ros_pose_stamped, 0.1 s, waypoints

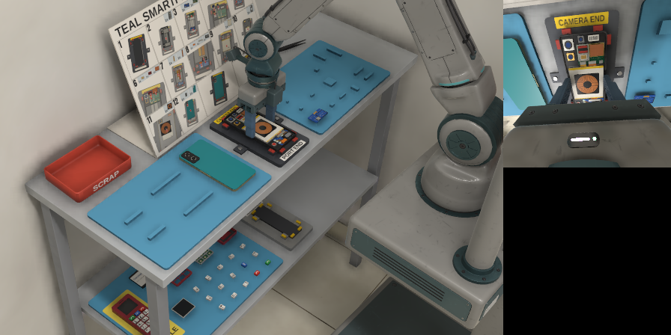R 486 126 35, -1 0 -100, 7 -100 0, 61. Base. Camera -347 1124 1134, 47 -55 -69, -74 -67 4
pose: {position: {x: 0.4857, y: 0.1256, z: 0.0355}, orientation: {x: -0.999, y: -0.036, z: 0.007, w: 0.000}}
gripper: {position: 0.0608}
base: {forward: 0.0000, left: 0.0000, turn_left: 0.000}

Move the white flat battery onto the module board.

pose: {position: {x: 0.4857, y: 0.1256, z: 0.0455}, orientation: {x: -0.999, y: -0.035, z: 0.003, w: 0.002}}
gripper: {position: 0.0529}
base: {forward: -0.0002, left: 0.0000, turn_left: 0.000}
